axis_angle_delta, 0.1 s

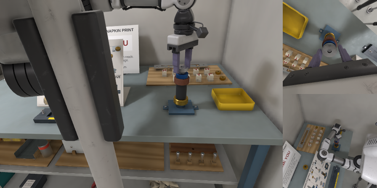R 526 -330 182, 0 0 -100, -72 70 0, 53. Base. Camera -75 -261 407, 87 13 -48, 11 -99 -7

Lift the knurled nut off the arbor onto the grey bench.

position: 0.0 -0.1 0.0; rotation: 0.00 0.00 -1.00 6.3; gripper: 5.8
base: 0.0 0.0 0.0
